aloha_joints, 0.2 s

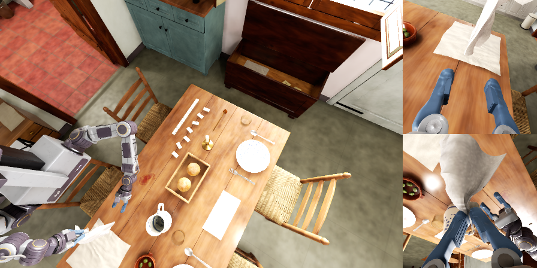R joints 164 16 36 105 30 -57 121, 368 -114 1088, 9 18 -98, -89 45 0, 2. L joints 104 44 56 113 0 -18 -98, 380 14 931, 8 -91 -41, -100 -9 0, 42. Torso joints 419. Base. Camera 776 336 1927, -21 27 -94, 85 52 -5
[1.809, 0.775, 0.980, 1.973, -0.009, -0.307, -1.716, 0.59, 2.870, 0.286, 0.633, 1.838, 0.528, -0.991, 2.108, 0.02, 0.419, 0.000, 0.000, 0.000]

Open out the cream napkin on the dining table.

[1.778, 0.620, 1.003, 1.744, -0.024, -0.564, -1.736, 0.52, 2.870, 0.286, 0.632, 1.838, 0.528, -0.991, 2.107, 0.00, 0.419, 0.000, 0.000, 0.000]
